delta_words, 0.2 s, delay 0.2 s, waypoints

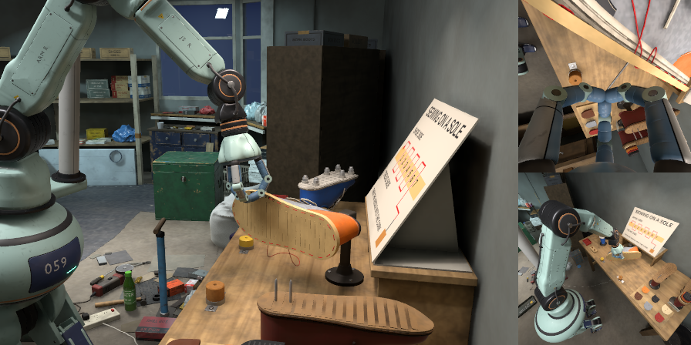R -22 300 970, 20 96 -18, 66 -27 -70, 0, tips 0 -7 133, 6 5 133, -7 4 133. Base. Camera 505, 0 23 97, 100 0 0

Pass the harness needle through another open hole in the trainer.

R left 30 up 2 near 4 tipnear 1 tipleft 1t500505497i495495496m506497496 B500500500
